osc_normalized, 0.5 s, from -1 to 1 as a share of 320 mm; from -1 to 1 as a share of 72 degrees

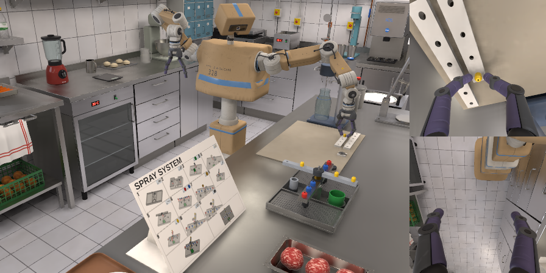R 288 -192 289, 0 0 -100, 0 100 0, 126, tips 0 -74 146, 0 74 147. L -17 711 35, -9 3 -100, -27 -96 0, 20, tips 0 19 147, 0 -18 147. Base. Camera 1852 1071 774, -76 -51 -40, -56 83 1

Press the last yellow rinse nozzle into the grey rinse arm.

[0.000, 0.000, 0.000, 0.000, 0.000, 0.000, -1.00, 0.000, 0.000, 0.000, 0.000, 0.000, 0.000, -0.001, -0.001, 0.000, 0.000, 0.000, 0.000, 1.00, 0.000, -0.029, -0.008, 0.000, 0.033, -0.009, 0.000, 0.000, 0.000]
